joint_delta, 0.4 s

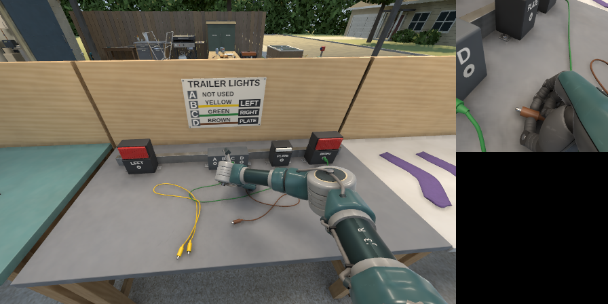R joints 77 20 -102 72 -136 88 -25, 674 -129 -3, 40 5 -91, 9 -100 -1, 3, tips 18 33 106, 19 58 107, 6 44 73, -10 40 65, -21 39 59. Torso joints 676. Base. Camera 141 -9 591, 79 -6 -60, -8 -100 0

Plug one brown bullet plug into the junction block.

R500500500500500500500497t500503499i500497499m500500495r500500496l501500496 B500500500
